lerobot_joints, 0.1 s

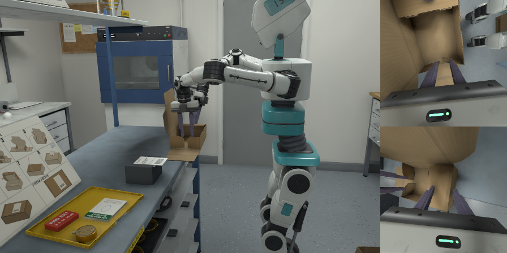R joints 112 38 -122 105 105 -42 61, 500 -82 964, 20 40 -89, 0 -91 -41, 60. L joints 104 24 -112 85 108 -77 -36, 496 114 958, -5 -1 -100, -100 3 5, 38. Torso joints 394. Base. Camera 190 1562 1400, 19 -95 -26, -98 -19 -3
{"right_j1.pos": 111.6, "right_j2.pos": 37.6, "right_j3.pos": -122.4, "right_j4.pos": 104.9, "right_j5.pos": 104.9, "right_j6.pos": -41.8, "right_j7.pos": 61.1, "right_grip.pos": 47, "left_j1.pos": 104.3, "left_j2.pos": 23.8, "left_j3.pos": -111.6, "left_j4.pos": 84.6, "left_j5.pos": 107.9, "left_j6.pos": -77.5, "left_j7.pos": -36.0, "left_grip.pos": 30, "t1.pos": 393.5, "forward.pos": 0.0, "left.pos": 0.0, "turn_left.pos": 0.0}

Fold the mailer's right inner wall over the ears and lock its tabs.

{"right_j1.pos": 113.4, "right_j2.pos": 30.3, "right_j3.pos": -125.7, "right_j4.pos": 109.2, "right_j5.pos": 86.6, "right_j6.pos": -44.0, "right_j7.pos": 81.5, "right_grip.pos": 47, "left_j1.pos": 103.6, "left_j2.pos": 23.9, "left_j3.pos": -112.1, "left_j4.pos": 84.7, "left_j5.pos": 107.4, "left_j6.pos": -77.0, "left_j7.pos": -36.1, "left_grip.pos": 31, "t1.pos": 393.1, "forward.pos": -0.2, "left.pos": 0.1, "turn_left.pos": 0.0}
